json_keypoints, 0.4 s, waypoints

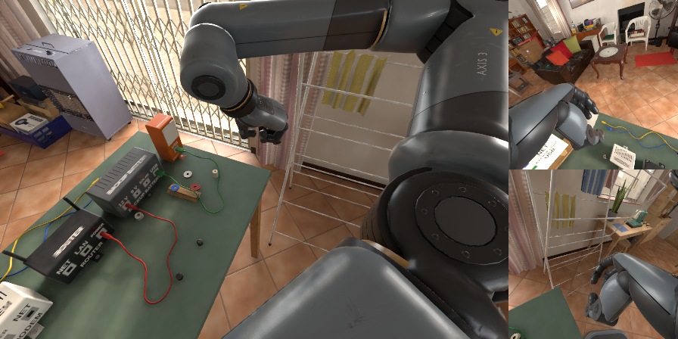R 414 -270 283, 28 -2 -96, -40 -91 -9, 7, tips 17 30 107, 25 63 109, 6 44 75, -13 40 67. L 461 400 498, 26 -13 -96, -18 -98 9, 30, tips 17 -23 123, 26 -70 124, 6 -70 124, -15 -70 121. Base. Head -35 50. Camera 114 -44 614, 53 -37 -77, -57 -82 0
{"right": {"points": [380.9, -267.1, 398.8, 419.3, -257.1, 284.8, 408.5, -282.0, 282.2], "thumb": [17.0, 29.7, 107.2], "index": [25.4, 62.9, 109.3], "middle": [5.6, 43.9, 74.9], "ring": [-13.1, 39.9, 66.5]}, "left": {"points": [429.9, 415.8, 612.8, 456.8, 375.1, 500.3, 465.9, 424.5, 495.9], "thumb": [16.8, -23.0, 123.3], "index": [25.6, -69.7, 124.3], "middle": [5.6, -70.0, 124.5], "ring": [-14.6, -69.9, 121.3]}, "base": [0.0, 0.0, 0.000], "head": [-0.611, 0.874]}

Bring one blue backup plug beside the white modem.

{"right": {"points": [380.5, -266.6, 399.0, 419.1, -256.7, 285.0, 408.1, -281.9, 282.4], "thumb": [17.1, 29.2, 107.5], "index": [25.2, 62.7, 108.9], "middle": [5.6, 44.0, 74.8], "ring": [-13.3, 40.1, 66.3]}, "left": {"points": [429.0, 416.4, 612.6, 456.0, 375.6, 500.2, 465.2, 425.2, 495.8], "thumb": [16.8, -23.3, 123.2], "middle": [5.6, -69.3, 124.5], "ring": [-14.8, -70.0, 121.3]}, "base": [0.0, 0.0, -0.208], "head": [-0.608, 0.872]}
